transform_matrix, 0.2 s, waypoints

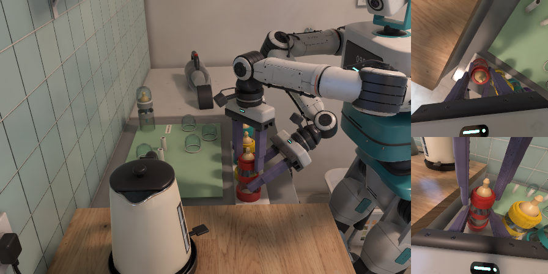R 508 137 56, 87 12 -49, 14 -99 0, 55. L 505 138 118, 0 0 -100, 51 -86 0, 64. Base. Camera 738 1024 679, -12 -87 -47, -99 16 -4
right matrix: 0.482 0.139 0.865 0.508 0.068 -0.990 0.121 0.137 0.874 0.001 -0.487 0.056; gripper: 0.055
left matrix: 0.859 0.513 -0.002 0.505 0.513 -0.859 0.001 0.138 -0.001 -0.002 -1.000 0.118; gripper: 0.064
base: 0.000 0.000 0.000

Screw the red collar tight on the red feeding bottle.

right matrix: 0.482 0.136 0.865 0.508 0.070 -0.991 0.117 0.136 0.873 0.004 -0.487 0.056; gripper: 0.046
left matrix: 0.806 0.593 -0.002 0.505 0.593 -0.806 0.001 0.137 -0.001 -0.002 -1.000 0.118; gripper: 0.044
